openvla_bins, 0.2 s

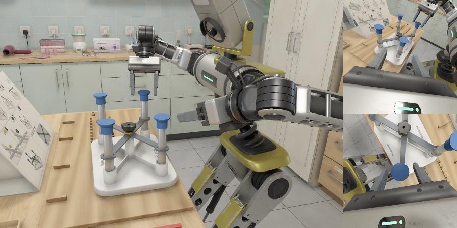R -96 -78 1026, -2 100 -10, -100 -2 0, 68. L 55 -1 663, -58 12 80, 78 -21 60, 68. Base. Camera 507, 2 -94 -35

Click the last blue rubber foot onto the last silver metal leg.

129 113 129 128 128 128 158 128 128 128 128 128 128 157 128 128 128
